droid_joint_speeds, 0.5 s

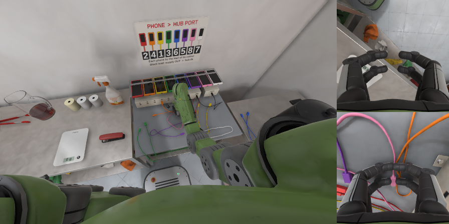R joints -3 15 11 81 129 136 121, 534 -176 -2, 0 0 -100, 98 20 0, 0, tips 19 -3 130, 18 7 129, -18 13 129, -18 -11 130. L joints 75 -31 86 56 124 143 4, 176 555 103, 0 0 -100, -71 71 0, 21, tips 18 18 131, 18 -18 130, -18 -19 130, -18 19 131. Torso joints 708. Base. Camera 99 -12 740, 52 -11 -85, -20 -98 0

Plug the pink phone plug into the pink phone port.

[0.02, -0.12, 0.37, 0.03, -0.46, 0.60, -0.62, 1.00, 0.000, 0.000, 0.000, 0.000, -0.002, 0.001, 0.000, -0.002, 0.000, 0.000, 0.002, -0.002, 0.00, 0.00, 0.00, 0.00, 0.00, 0.00, 0.00, 0.84, 0.000, 0.000, 0.000, 0.000, 0.000, 0.000, 0.000, 0.000, 0.000, 0.000, 0.000, 0.000, 0.000, 0.000, 0.000, 0.000]
